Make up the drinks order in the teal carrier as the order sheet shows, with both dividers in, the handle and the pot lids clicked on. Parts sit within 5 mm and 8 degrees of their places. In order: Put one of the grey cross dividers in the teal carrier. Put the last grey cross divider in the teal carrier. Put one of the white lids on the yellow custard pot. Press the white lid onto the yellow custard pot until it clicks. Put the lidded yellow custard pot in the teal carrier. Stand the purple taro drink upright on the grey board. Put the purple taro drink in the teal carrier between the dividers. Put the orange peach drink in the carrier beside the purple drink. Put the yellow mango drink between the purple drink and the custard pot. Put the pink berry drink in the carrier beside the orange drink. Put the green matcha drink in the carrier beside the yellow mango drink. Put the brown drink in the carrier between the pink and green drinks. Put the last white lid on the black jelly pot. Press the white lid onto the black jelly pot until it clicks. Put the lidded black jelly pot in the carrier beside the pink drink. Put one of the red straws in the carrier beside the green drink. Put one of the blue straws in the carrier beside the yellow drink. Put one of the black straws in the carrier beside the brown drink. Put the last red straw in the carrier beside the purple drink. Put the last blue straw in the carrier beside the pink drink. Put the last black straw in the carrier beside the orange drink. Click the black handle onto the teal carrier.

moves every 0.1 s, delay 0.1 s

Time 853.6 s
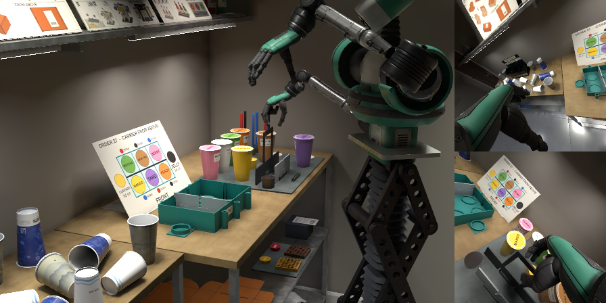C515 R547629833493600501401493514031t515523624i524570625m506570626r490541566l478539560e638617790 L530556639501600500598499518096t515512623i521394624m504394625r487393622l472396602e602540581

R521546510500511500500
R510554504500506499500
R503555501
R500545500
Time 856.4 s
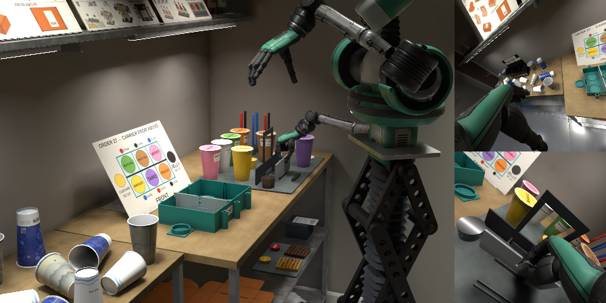C515 R557668837493600502405493531000t515538624i524552626m507551625r490540562l479539556e642622772 L529557639501600500598499518096t515512623i521394624m504394625r487393622l472396602e602540581

R499467487500496500500l500500498e506497501
R495469470500490500500i497491496r500501497l500500498e514492503
R491475454500484500500e527480512
R488481444500481500500r500501498l500501498e529476517
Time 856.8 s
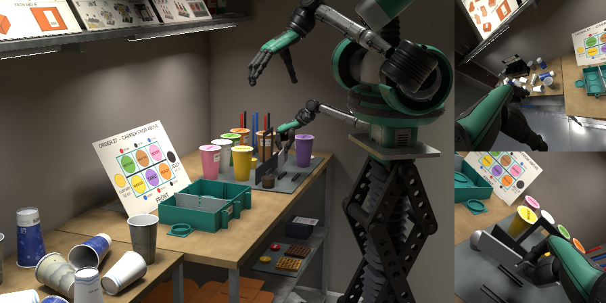C515 R555654826492600502402492519000t516538624i524551625m508551625r490541558l479540553e649618774 L529557639501600500598499518096t515512623i521394624m504394625r487393622l472396602e602540581

R486486441499479500500e522476523
R482489442499479500500e509484522
R479490444499478500500t502521492m497489494r500501499l500501499
R476491447499478500500
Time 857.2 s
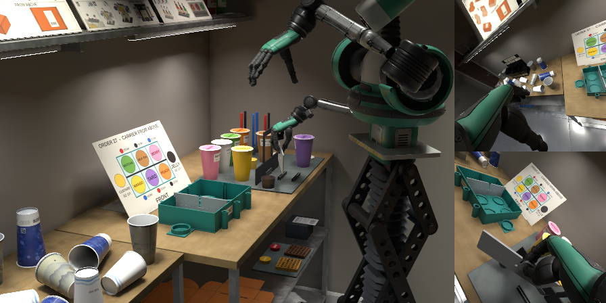C515 R548649802492600500401493489000t516538624i524552625m507551625r490542557l478541551e654611782 L530556639501600500598499518096t515512623i521394624m504394625r487393622l472396602e602540581

R473492449499478500500
R470493452500479500500
R467493454500479500500
R464493457499479500500
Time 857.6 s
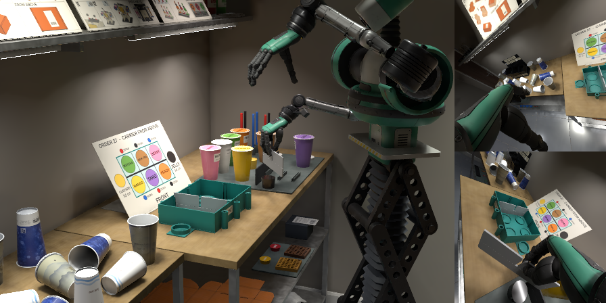C515 R537646784493600498407493463000t515538624i524552626m506551625r490542556l478542551e646613789 L530557639501600500598499518096t515512623i521394624m504394625r487393622l472396602e602540581

R461493460499479500500
R458494463500479500500e439505519
R455495465500479500500e435503514
R452495468499479501500e432500508
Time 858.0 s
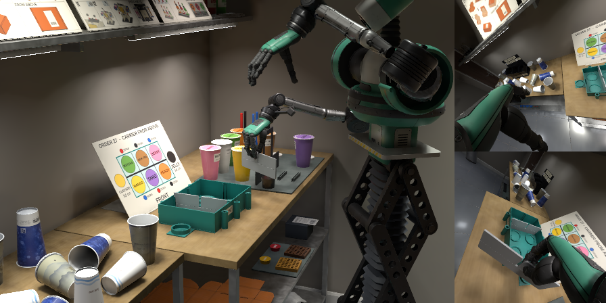C515 R521644767495600496423494436000t515538624i524552626m506551625r490542556l478542551e623616799 L530556639501600500598499518096t515512623i521394624m504394625r487393622l472396602e603540581

R450495471499479501500e430496501
R447496473500479501500e429494491 L500499500
R445497476500479501500e429491481
R447500480499481501500
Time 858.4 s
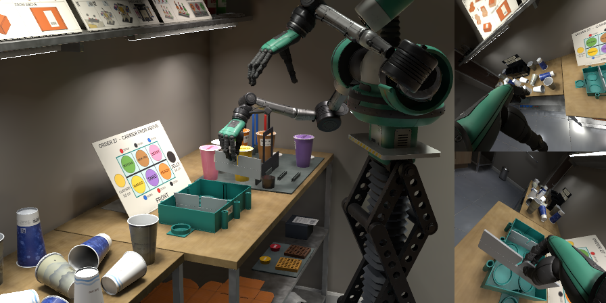C515 R497643754497600495450494414000t515538624i524552626m506551625r490542556l478542551e587613798 L529556639501600500598499518096t515512623i521394624m504394625r487393622l472396602e602540582

R452503483499484501500
R463507488500489501500
R475510492500492501500
R487514497
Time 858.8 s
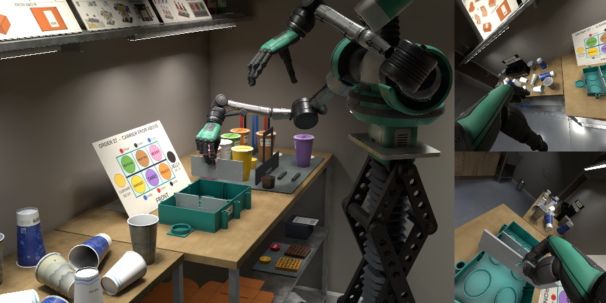C515 R481646748498600494466494406000t515538624i524552626m506551625r490542556l478542551e569608788 L529557639501600500598499518096t515512623i521394624m504394625r487393622l472396602e602540581

R495515499
R499511500
R500505500500500501500
R500501500
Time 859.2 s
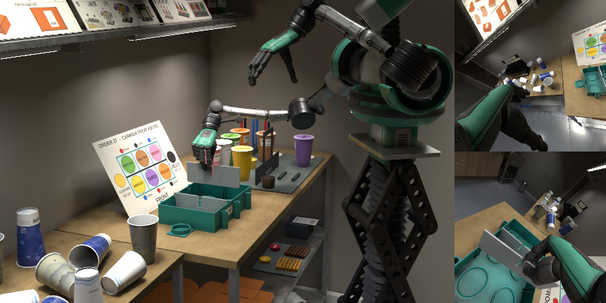C515 R480650748498600493467493406000t515538624i524552626m506551625r490542556l478542551e568609786 L529556639501600500598499518096t515512623i521394624m504394625r487393622l472396602e602540581

hold
Rt503521491i497490496m499490495r500501499
hold
hold
R501500499501502502500
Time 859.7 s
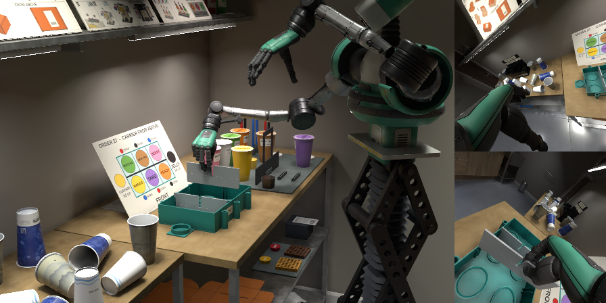C515 R480650748497600494467493406000t516538624i524552626m505551626r490543556l478542551e568609786 L529556639501600500598499518096t515512623i521394624m504394625r487393622l472396602e602540581

R501501498501503503500
R501501499501503503500
R501500499501502502500
hold
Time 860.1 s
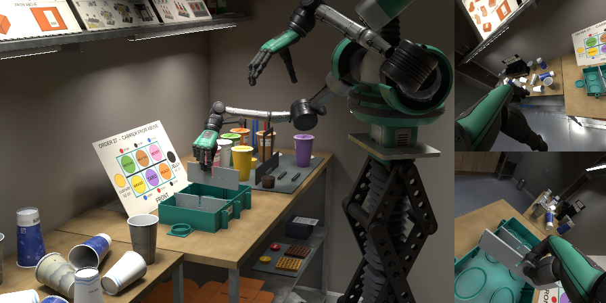C515 R480651747494600495465493407000t516538624i524552626m505551626r490543556l478542551e570610787 L529556639501600500598499518096t515512623i521394624m504394625r487393622l472396602e602540581

R500501500
R500501500
hold
hold
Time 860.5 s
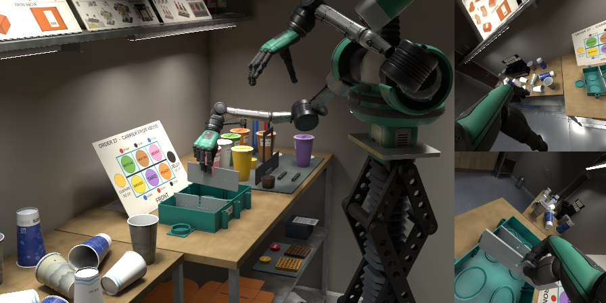C515 R480651747493600496464493407000t516538624i524552626m505551626r490543556l478542551e571611787 L529556639501600500598499518096t515512623i521394624m504394625r487393622l472396602e602540581

hold
R500500500498499501500
hold
R500503501498499501500
R500506500499499500500
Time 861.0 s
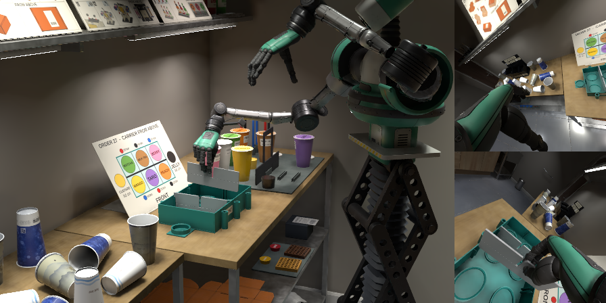C515 R480652747492600494465492407000t516538624i524552626m505551626r490543556l478542551e571611787 L529556639501600500598499518096t515512623i521394624m504394625r487393622l472396602e602540581

R501509500
R501510500
R502509500
R503508499
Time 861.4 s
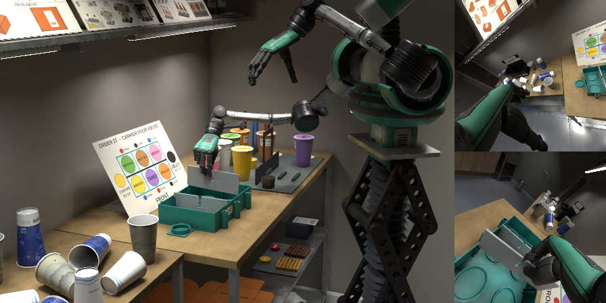C515 R480655747493599493466491407000t516538624i524552626m505551626r490543556l478542551e571611787 L529556639501600500598499518096t515512623i521394624m504394625r487393622l472396602e602540581

R502508499500500499500
R499510500499500498500
R498513501499500497500
R498517501499500497500
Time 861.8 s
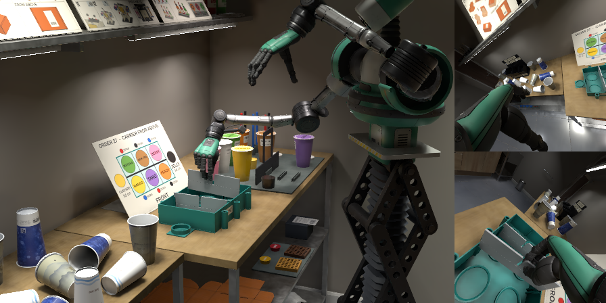C515 R481660747495600492466491407000t515538624i524552626m505551626r490543556l478542551e570612785 L529556639501600500598499518096t515512623i521394624m504394625r487393622l472396602e602540581

R498519501499500498500
R498520501t502520492i497489495
R499520501
R500518500
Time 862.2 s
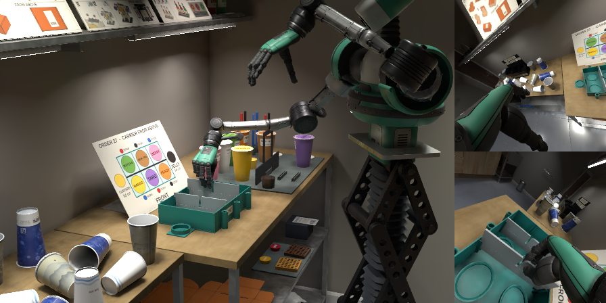C515 R480668747497600491465491407000t515538624i524552626m505551625r490543556l478542551e568612782 L529556639501600500598499518096t515512623i521394624m504394625r487393622l472396602e602540581

R500511500
R500504500
hold
hold
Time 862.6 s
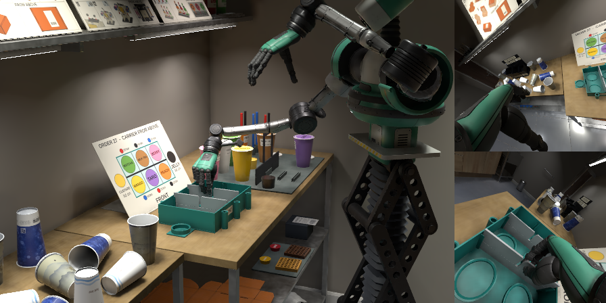C515 R480672747497600491465491407000t515538624i524552625m505551625r490543556l478542551e568612781 L530556639501600500598499518096t515512623i521394624m504394625r487393622l472396602e602540581

R500500500t501516494i497492496m500493496
R500499500t500505498i499497499m500497499
R500497500t500499500i500501500m500501500
R500495500t500499500m500501500
R500486500t500499500i500502500m500502500
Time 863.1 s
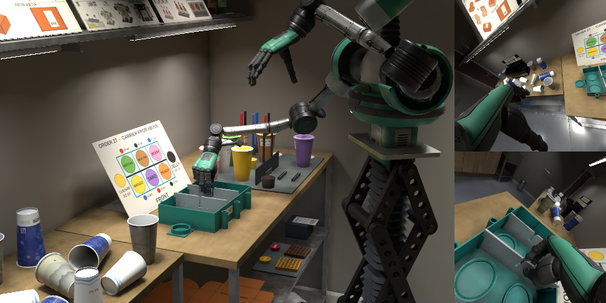C515 R480671747497600491465491407002t515536624i524553626m505552626r490543556l478542551e568612781 L529556639501600500598499518096t515512623i521394624m504394625r487393622l472396602e602540581

R500478500t500498500i500502500m500502500
R500474500t500495500i500507500m500507500r500499501l500499501
R501476500t500490500i500512500m500513500r500499502
R501485500t500489500i500514500m501514500r500498506l500499504
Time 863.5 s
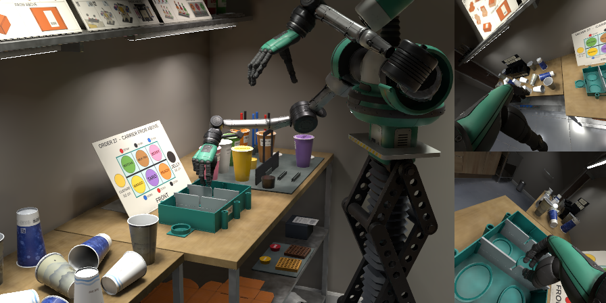C515 R480663747497600491465491407011t515532624i524558625m505557626r490542556l478541551e569611783 L529556639501600500598499518096t515512623i521394624m504394625r487393622l472396602e602540581

Rt500493500i500509500r500499504
Rl501499506
Rr500498503
Rr500498503l501499504 B500500501
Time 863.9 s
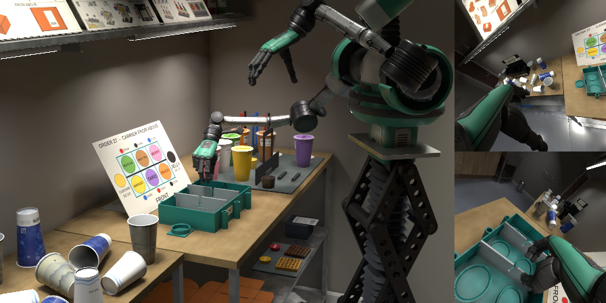C515 R480660747497600491465491407031t515523624i524569625m506569626r490540562l478539558e569611784 L529556639501600500598499518096t515512623i521394624m504394625r487393622l472396602e602540581

Rr500499503 B499502511
B497504528
Rt500501500r500501501 B495507545
R501498498500500500500r500501501 B494508554
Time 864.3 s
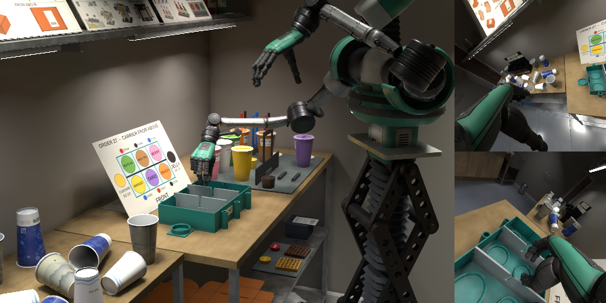C515 R478660739498600491470490405031t515523624i524570625m506569626r490539564l479539560e567611782 L533556634501600500597499523096t515512623i521394624m504394625r487393622l472396602e607540580

Rr500501501 B494509555
B495507546
B497504529
hold
